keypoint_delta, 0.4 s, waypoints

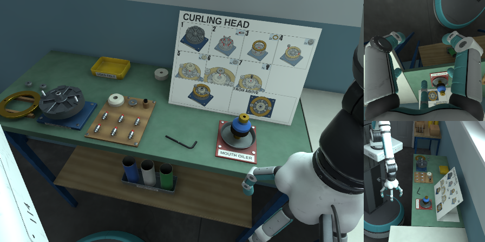R 185 365 119, 0 100 -1, -24 1 97, 124, tips 0 -72 147, 66 -21 147, 41 56 147, -41 56 147, -65 -21 147. Base. Camera 542, 2 75 66, 100 -3 0

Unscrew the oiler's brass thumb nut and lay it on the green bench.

R501498572458501526540499474t500512500i483506500m489486500r511486500l517505500 B500500500
